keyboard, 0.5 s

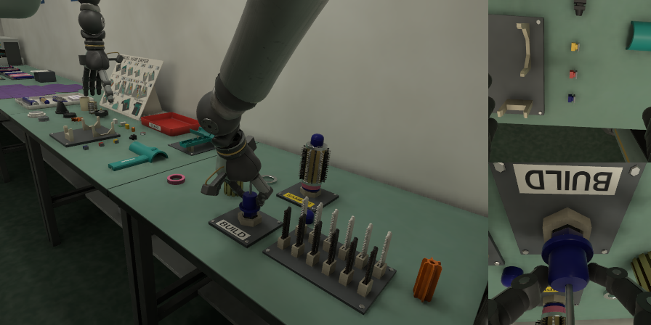R 28 334 623, 28 88 38, -80 -1 60, 27, tips 0 -24 144, 23 86 142, 0 21 146, -23 84 143. L -489 221 1117, 0 100 0, 71 0 -70, 126, tips 0 76 145, 23 -74 147, 0 -74 147, -23 -74 147. Base. Camera 404, 2 38 93, 100 -4 0

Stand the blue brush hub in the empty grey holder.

R> w2 x15
